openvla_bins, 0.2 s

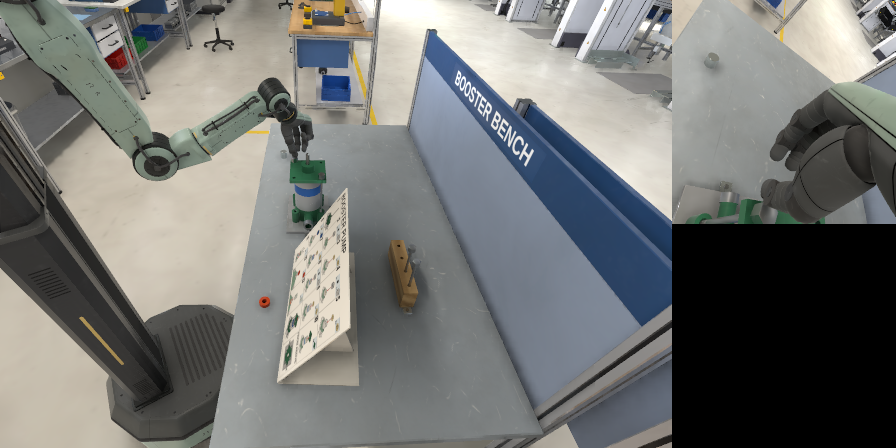R -129 -251 1123, 9 75 65, 28 -65 71, 22, tips 23 37 148, 30 78 150, 8 79 150, -13 48 80. Base. Camera 808, 4 -73 -68

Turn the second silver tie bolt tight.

133 135 122 128 128 128 52 126 129 128 128 128 128 128 128 128 128 128 128 128 128 128
